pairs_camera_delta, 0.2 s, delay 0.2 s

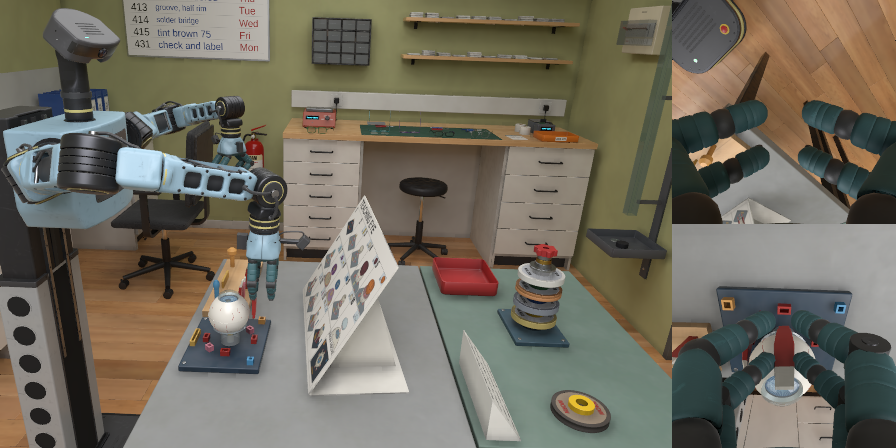R -151 137 1069, -7 94 34, 3 35 -94, 10, tips 19 -14 131, 19 13 131, -19 14 131, -19 -14 131. L -324 -141 1624, -3 94 35, 66 -24 71, 20, tips 19 18 109, 19 -18 109, -19 -18 109, -19 18 109. Base. Camera 638, 3 -94 -34

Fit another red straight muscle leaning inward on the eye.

R: position x=-2 y=+22 z=+7 rotation rx=-0.2 ry=+3.0 rz=+0.7 grip=+1 thumb thumb_x=+0 thumb_y=+0 thumb_z=+0 index index_x=+0 index_y=+0 index_z=+0 middle middle_x=+0 middle_y=-9 middle_z=-3 ring ring_x=+0 ring_y=+9 ring_z=-3 | L: position x=+0 y=+0 z=+0 rotation rx=+0.0 ry=+0.0 rz=+0.1 grip=+1 thumb thumb_x=+0 thumb_y=-1 thumb_z=+0 index index_x=+0 index_y=+0 index_z=+0 middle middle_x=+0 middle_y=+0 middle_z=+0 ring ring_x=+0 ring_y=-1 ring_z=+0 | base forward=+0 left=+0 turn_left=+0.0
